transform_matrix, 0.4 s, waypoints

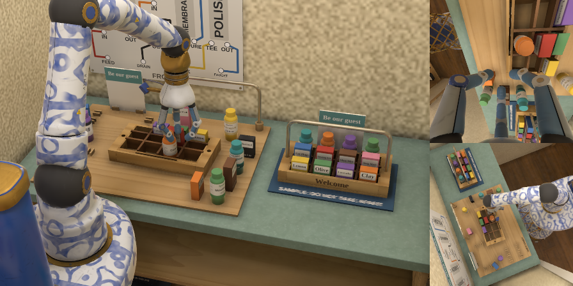R 442 -114 149, -10 0 -100, 81 -58 -8, 33, tips 0 -25 147, 21 13 147, -21 12 147. Base. Camera -830 -599 1091, 78 24 -58, 27 -96 -3
matrix: 0.573 0.813 -0.099 0.442 0.817 -0.576 -0.001 -0.114 -0.058 -0.080 -0.995 0.149; gripper: 0.033; thumb: 0.000 -0.025 0.147; index: 0.021 0.013 0.147; middle: -0.021 0.012 0.147
base: 0.000 0.000 0.000

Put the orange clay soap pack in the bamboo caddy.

matrix: 0.108 0.981 -0.160 0.379 0.994 -0.108 0.009 -0.169 -0.008 -0.160 -0.987 0.127
